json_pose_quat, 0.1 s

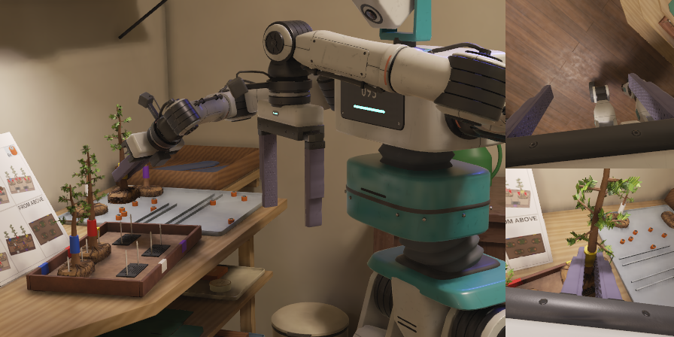R 461 -523 167, 28 -77 -57, -94 -34 0, 14. L 408 165 231, 0 0 -100, 0 -100 0, 128. Base. Camera 1029 1283 559, -44 -88 -20, -89 45 -2
{"right": {"position": [0.461, -0.523, 0.167], "rotation": [0.265, 0.726, -0.510, 0.377], "gripper": 0.014}, "left": {"position": [0.408, 0.165, 0.231], "rotation": [0.000, 1.000, 0.001, 0.001], "gripper": 0.128}, "base": [0.000, 0.000, 0.000]}

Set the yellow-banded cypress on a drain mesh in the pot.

{"right": {"position": [0.461, -0.523, 0.143], "rotation": [0.264, 0.727, -0.512, 0.372], "gripper": 0.010}}
